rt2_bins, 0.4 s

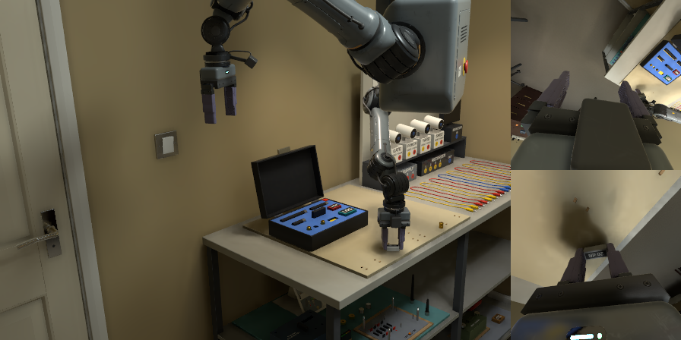R 98 -163 42, 0 0 -100, -92 -39 0, 41. L 448 291 545, 0 0 -100, 0 -100 0, 94. Base. Camera -228 1445 803, 43 -85 -29, -90 -44 -4

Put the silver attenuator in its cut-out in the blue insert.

0 179 110 155 129 128 175 175 128 128 128 128 128 128 0 128 128 128
